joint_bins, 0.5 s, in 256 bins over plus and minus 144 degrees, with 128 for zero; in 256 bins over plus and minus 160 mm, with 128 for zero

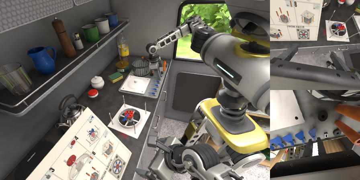R joints 96 116 -121 118 84 -82 35, 157 -460 899, -24 14 -96, -52 -86 0, 16. L joints 80 62 -96 136 53 -49 37, 390 105 1002, 43 -47 -77, -74 -67 0, 110. Torso joints 476. Base. Camera 441 306 1491, -10 -74 -66, -98 20 -8

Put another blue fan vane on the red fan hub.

128 128 127 128 128 129 128 0 128 128 128 128 128 128 128 255 128 128 128 128
